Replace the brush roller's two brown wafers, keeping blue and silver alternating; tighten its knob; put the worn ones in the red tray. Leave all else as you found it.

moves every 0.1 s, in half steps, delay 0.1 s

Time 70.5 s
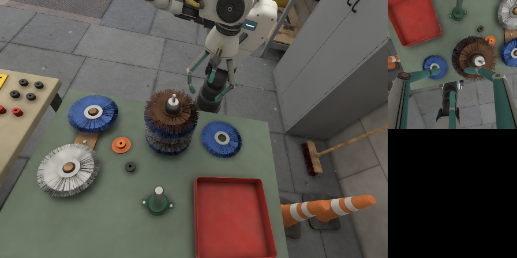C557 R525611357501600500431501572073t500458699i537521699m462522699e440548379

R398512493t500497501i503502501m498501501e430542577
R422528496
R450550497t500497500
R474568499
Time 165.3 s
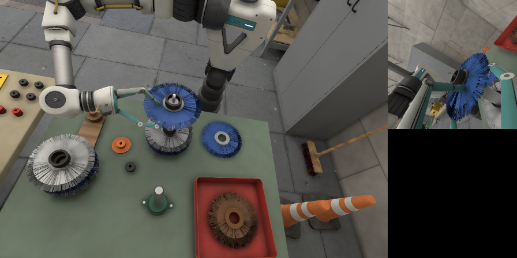C557 R496624353597505524496600499122t500532677i571548700m429546700e412594422

R503582524500540500500
R505586524500542500500
R505586526500544500500
R505586526500544500500
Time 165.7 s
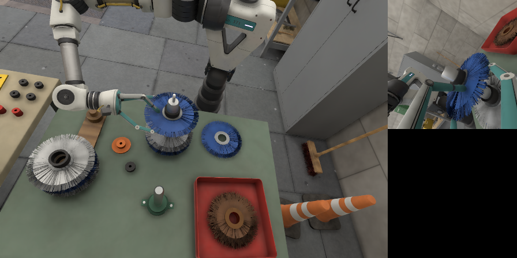C557 R495638355600504503496600500122t500532677i571548700m429546700e411596434

R507586526502544500500
R507576522502540500500
R505562518502532500500
R505540512500520502500
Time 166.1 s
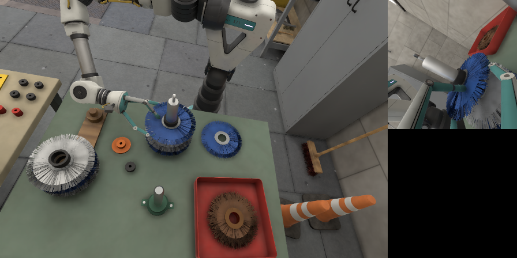C557 R495652357598504479496600501122t500532677i571548700m429546700e411596445

hold
hold
hold
hold
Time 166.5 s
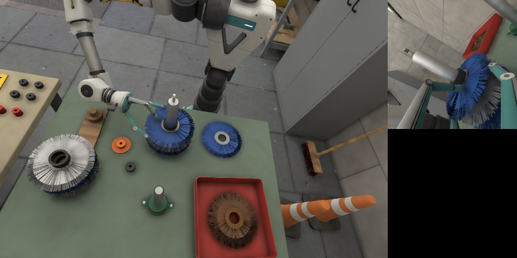C557 R496657358595505470495600501122t500532677i571548700m429546700e411596448

Rt500488509i504503501m496502501
Rt500476515i501501503m500500503
Rt500476515i499500503m503499504
Rt500477512i504502501m502500503
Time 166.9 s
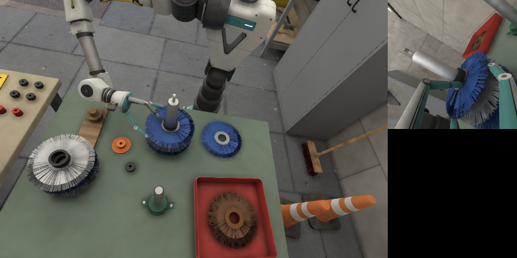C557 R496657358595505470495600501115t500515688i574550701m427548702e411595448

Rt500496503i510505498m496503501
Rt500504498i511506496m488507496
R502498502t500508496i503501498m481510492
Ri498499500m484507492
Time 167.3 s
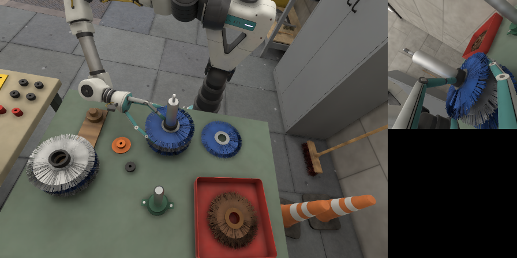C557 R496657358595505470495600501122t500508693i583555700m420552702e411596448

Rt500502499i496498500m491503494
Rt500502500i500497500m504495501
Rt500502500i502497500m508493504
Ri503497500m507493504
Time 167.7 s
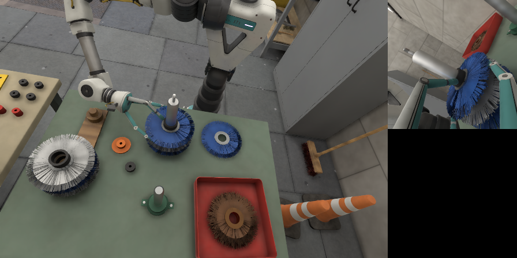C557 R496657358595505470495600501127t500511691i580551700m411555696e411596448

Ri502498500
Ri502497500
R496500504i502497500
R484506507i502497500
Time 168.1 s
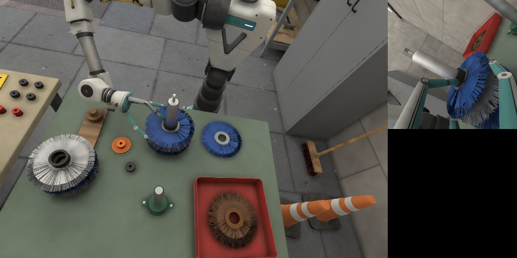C557 R496657358595505470496600501124t500512691i583549700m416550699e411596448

R461508514
R439506521i500500499
R421502526500502502500i499501500
R408498529i499502500m500499500
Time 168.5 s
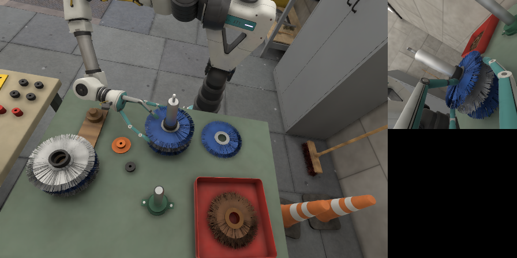C557 R488659360595505470495600501124t500512691i584547699m416549699e411595450

R396498537502510502500
R384496544502524502500
R371496552500538500500t500501500
R365496553500548500500e520462581
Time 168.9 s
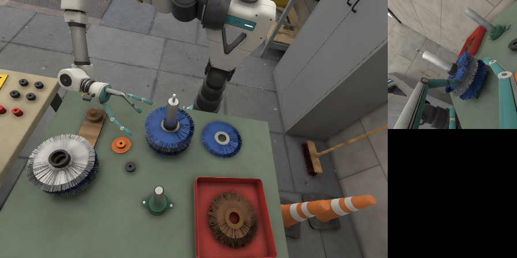C557 R470659366592506462494600503124t500512691i583548699m417548699e412591456

R360498541500552500500
R361496519500554500500
R364496489498554500500
R372496457500550500500
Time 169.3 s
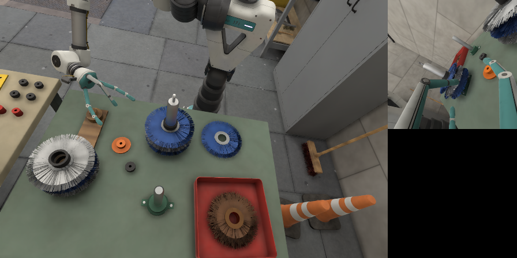C557 R446659369578506437496600504124t500513691i583548699m416548699e416585469

R383498430500546500500
R392498408500544502500
R403496399500542502500
R407496397500540500500
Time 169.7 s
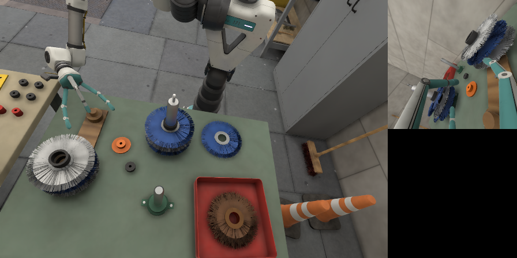C557 R425659357558506419496600505124t500513691i583548699m416548699e416585469

R419496404500536500500
R432496414500530500500
R458496424500522500500
R488496429500514500500
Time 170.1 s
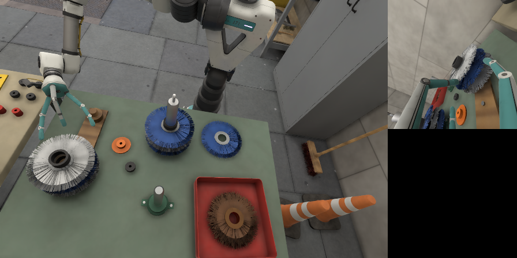C557 R410659340542506410497600505124t500513691i583548699m416548699e414588463

R512496428
R526496425
R530496429
R529496435
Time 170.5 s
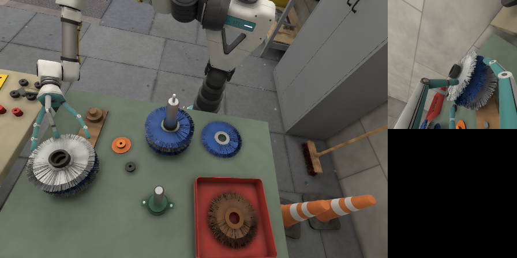C557 R410659328538506408498600505124t500513691i583548699m416548699e412591457

R522496453
R515498473
hold
hold
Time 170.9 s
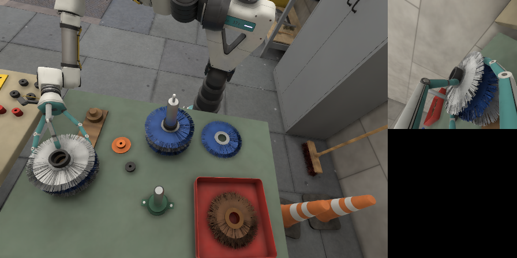C557 R413659320538506408498600505124t500513691i583548699m416548699e412593452

hold
R504496502t500511493i496497500m505497500
Rt500523485i489493503m512493503
Rt500523484i488493503m512493503
Rt500521483i488493502m513493502
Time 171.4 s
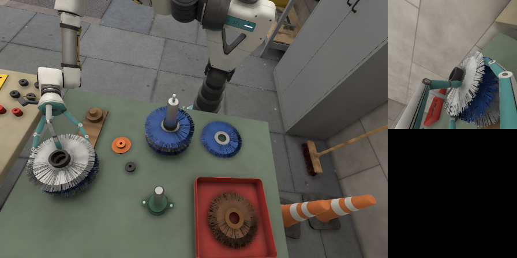C557 R414658320538506408498600505123t500524685i579545700m422545700e412593452

Rt500521482i489493502m512491502
Rt500521482i493492501m509491502
Rt500520482i497492501m504491502
Rt500520482i499492501m502492502
Ri500492501m502491501
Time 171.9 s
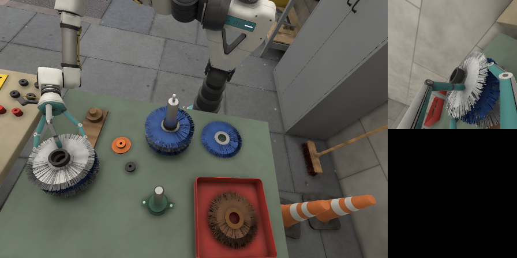C557 R414658320538505408498600505119t500530680i571545700m429545700e411593452

Ri501492501m502491501
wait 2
R502486500
R502466498502498500500
R504438498502494502500
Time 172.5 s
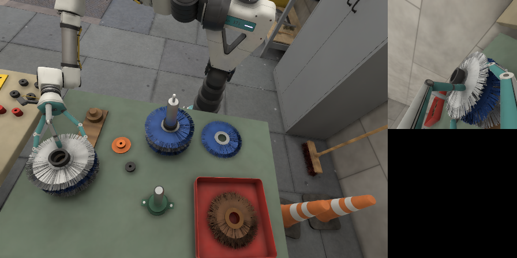C557 R414657319538505408498600505122t500531679i572547700m428546699e412593452

R510418503500488502500
R528408509500480500500
R547408518498472500500
R569406528498462500500
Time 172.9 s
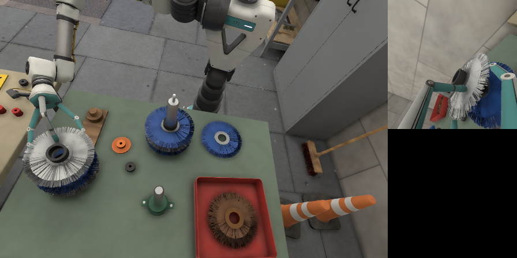C557 R416645320545506411497600506127t500534677i573550699m428549699e412590457

R582402534498454500500
R592398537500450500500
R596396537500448500500
R596396537500448500500
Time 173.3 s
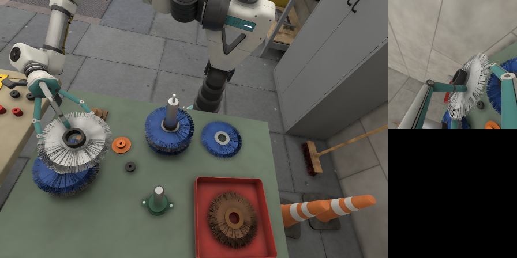C557 R431629326566506425496600505127t500534677i573550699m428549699e413588460

R598396537500448500500
R600398537498446498500
R606404537498444498500
R610420538498442498500
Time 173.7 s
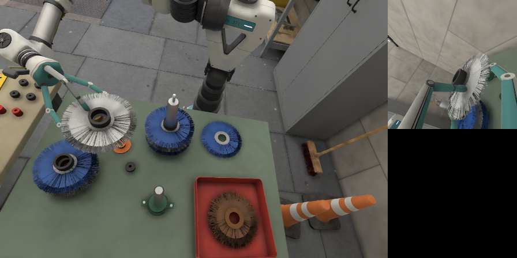C557 R448613333585507447495600504127t500534677i573550699m428549699e412588458

R614436538500440500500e489510433
R618458538500440500500e488510421
R618474538500440500500e490506415
R620488538500440500500
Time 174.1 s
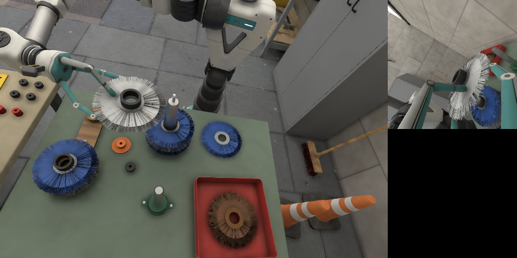C557 R468603342597507478494600502127t500534677i573550699m428549699e411589449

R616494538498442500500
R608502536498446498500
R594512533500454498500
R575532524500464498500
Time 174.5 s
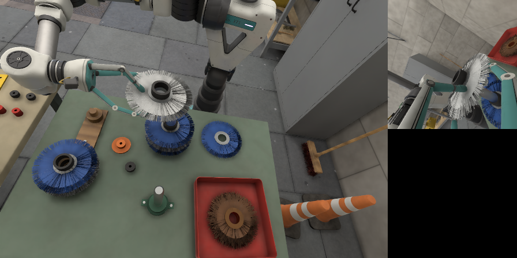C557 R486603350599506511494600499127t500534677i573550699m428549699e410590434

R553550517500474500500
R531558512
R516552507
R506534504
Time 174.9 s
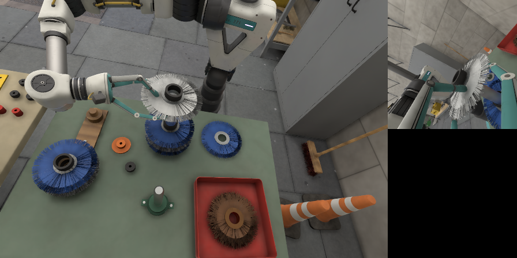C557 R494611353597506525494600499127t500534677i573550699m428549699e411593424

hold
hold
hold
hold
R504506502502500492500
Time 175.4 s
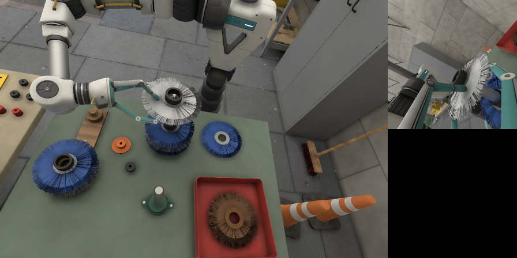C557 R495615353597506525494600498127t500534677i573550699m428549699e411595423

R504514502503500486500
R504522502
R504522502502500492500
hold
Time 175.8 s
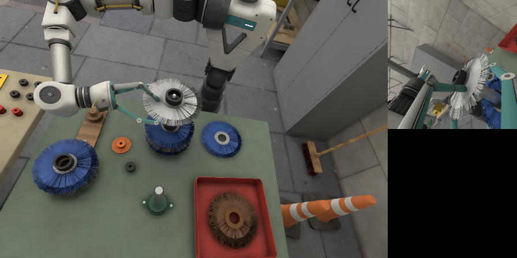C557 R495617353597501525499600500127t500534677i573550699m428549699e412596423

R504506504
hold
hold
hold
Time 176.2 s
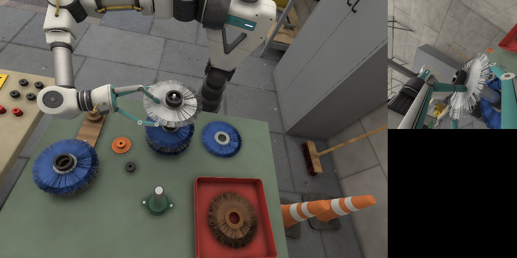C557 R495619353597500525500600500127t500534677i573550699m428549699e412597422

R502512500e500496492
R502528502500502500500e500500496
R502546508500514500500
R501558516500528500500
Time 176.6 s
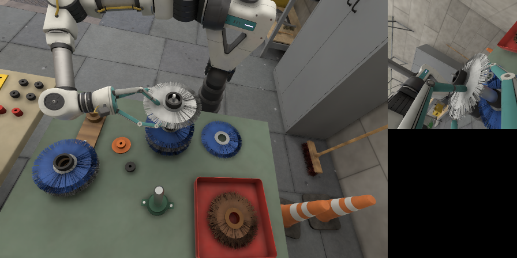C557 R495622353597500525500600500127t500534677i573550699m428549699e412597422

R501570526500542500500
R502576532500552500500
R504582532500556500500
R506580534500556500500
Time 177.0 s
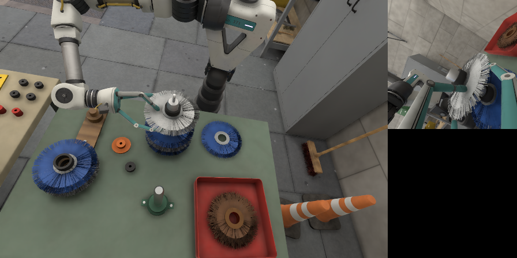C557 R495634355600500501500600500127t500534677i573550699m428549699e411597434

R506572530500550500500
R505558524500542502500
R505536516500528502500
R504516508
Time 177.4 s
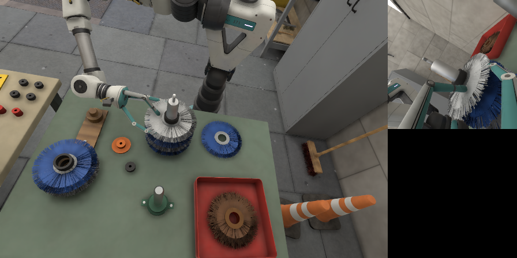C557 R495646358596500473500600500127t500534677i573550699m428549699e411594450

hold
hold
hold
Rt500488509i504503501m495503501
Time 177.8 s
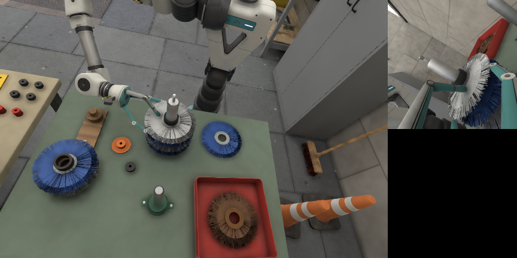C557 R495647358595500469500600500127t500534677i573550699m428549699e412593452

Rt500476515i502501502m498501502
Rt500476515i500500503m500500503
Rt500480511i503502501m498502501
Rt500498501i505503499m495503499
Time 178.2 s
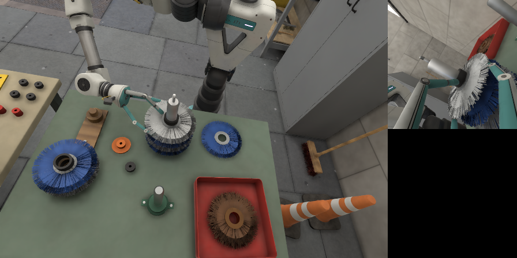C557 R495647358595500470500600500117t500510692i576552701m424551701e412593452

Rt500505498i507504497m493504498
Rt500508496i505502496m494503496
Rt500505498i505502495m498500497
Ri498498499m501498498
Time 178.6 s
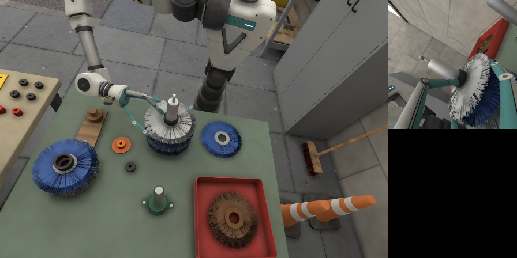C557 R495647358595500470500600500129t500513691i583556698m417556698e412593452

Rt500499500i498495502m501495501
Ri498494503m500495502
Ri500495502m499496502
Ri500493502m499494503
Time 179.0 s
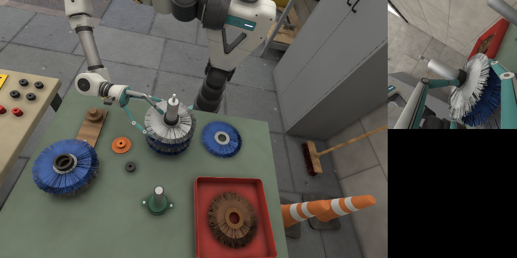C557 R495647358595500470500600500126t500513690i583552698m417551698e411593452

Ri500492503m500493504
R500502502i500492503m501492504
R492512506i499495502m503494502
R480514509i497499501m505498500
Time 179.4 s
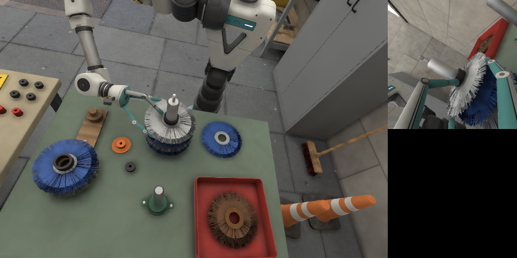C557 R494648358595500470500600500123t500513690i584545701m416545702e411593452

R465510512502500502500i497504499m498507496
R451504518502500504500
R437498523502500506500i502503498m498503498
R429498524502500508500
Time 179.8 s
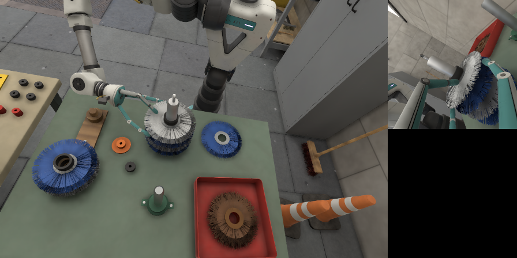C557 R488650360595502470499600501123t500513690i580548701m416550699e412593453

R437496521m501498501
Ri501500500
R484496507
hold
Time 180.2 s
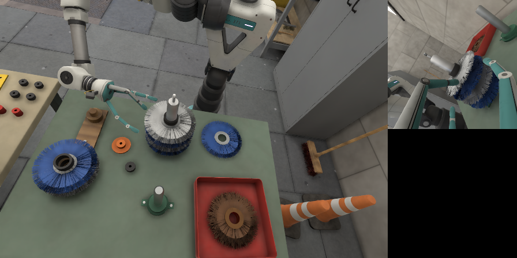C557 R479650363595505470496600501124t500513690i583549700m417548699e412590457

R502498502
hold
R500498502
R490496505500500502500
R484496507
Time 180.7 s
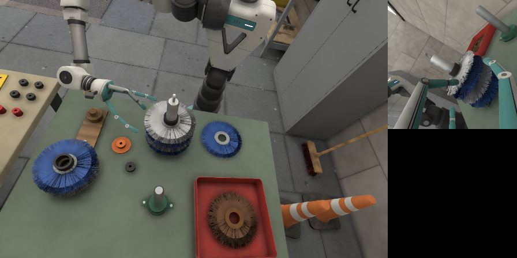C557 R478650363595505470496600501124t500513690i583548700m417548699e412590457

R486498507
R494498504500500502500
hold
hold
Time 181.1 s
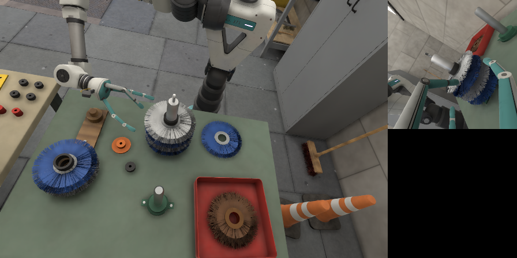C557 R476650364595506470495600501124t500513690i583548700m417548699e412589458

R481490481503490510500t500489504i489493502m511493502
R460484458505482518500t500430509i467480500m534480500
R435476431506474530500t500430509i474485500m526485500
R426472414508474538500t500443503i490494498m510494498
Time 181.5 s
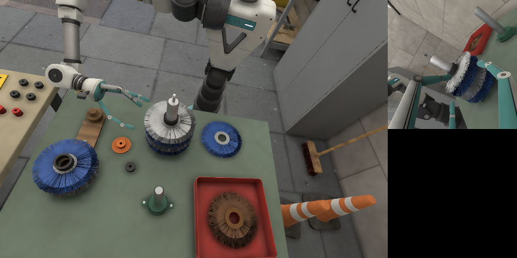C557 R472649360596512476488599502100t500470700i561535701m440535701e412590455

R425466404510482549500t500471499i509505499m491505499
R431464398511494557500t500479499i514508499m486508499
R439464397511506561500t500481500i515509500m485509500
R447466399511516561500t500483500i515509500m485509500
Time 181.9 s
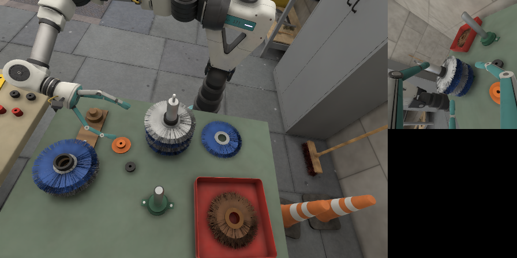C557 R459646345591539486461592506140t500423700i566538700m434538699e410594443

R451474407513522561500t500483500i515509500m485509500
R454480420513524557500t500483496i514508496m486508496
R467486446508520540500t500483493i514508493m486508493
R483492471t500483489i514508489m485508489
